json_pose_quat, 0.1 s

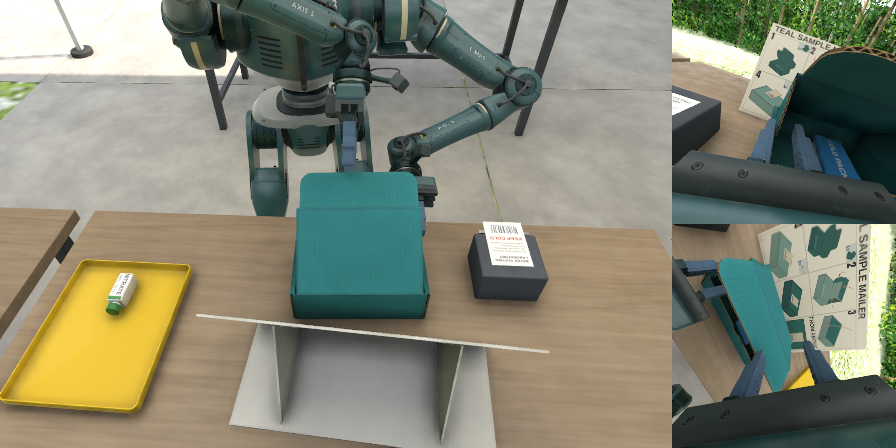R 427 70 248, 69 -12 -71, 70 -13 70, 52. L 475 188 109, 99 -9 -11, -8 -99 8, 24. Base. Camera 1037 6 731, -69 4 -72, 9 100 -3
{"right": {"position": [0.427, 0.070, 0.248], "rotation": [0.289, 0.709, 0.595, 0.246], "gripper": 0.052}, "left": {"position": [0.475, 0.188, 0.109], "rotation": [0.057, 0.746, -0.001, 0.664], "gripper": 0.024}, "base": [0.000, 0.000, 0.000]}

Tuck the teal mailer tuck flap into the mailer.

{"left": {"position": [0.482, 0.185, 0.107], "rotation": [0.043, 0.750, -0.007, 0.660]}}
